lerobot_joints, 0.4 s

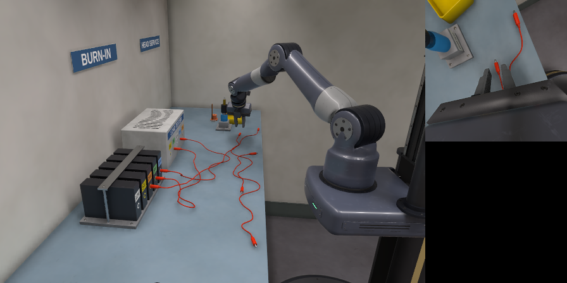R joints 60 69 44 -20 52 55, 353 -629 61, -10 -38 -92, -97 25 0, 25. Torso joints 515. Camera 446 864 557, 3 -93 -37, -100 -3 1
{"j1.pos": 60.0, "j2.pos": 69.4, "j3.pos": 43.5, "j4.pos": -20.2, "j5.pos": 52.1, "j6.pos": 55.0, "grip.pos": 22, "t1.pos": 514.9}

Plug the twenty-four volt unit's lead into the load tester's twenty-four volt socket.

{"j1.pos": 59.9, "j2.pos": 72.7, "j3.pos": 42.6, "j4.pos": -20.9, "j5.pos": 49.8, "j6.pos": 56.4, "grip.pos": 22, "t1.pos": 514.9}
